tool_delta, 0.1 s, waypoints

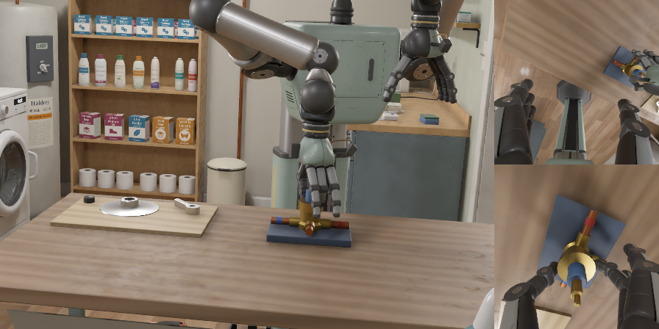R 158 435 1553, 0 100 -1, 33 -1 -94, 50, tips 0 -35 145, 23 78 145, 0 33 146, -23 78 145. L 390 200 1631, 0 100 0, -96 0 -27, 126, tips 0 76 145, 23 -74 147, 0 -74 147, -23 -74 147. Base. Camera 1393, 1 22 97, 100 -4 0

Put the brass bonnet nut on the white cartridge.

R501499503500500490501t500498500i500500500m500500499r500501500 L500499500500500500500 B500500500
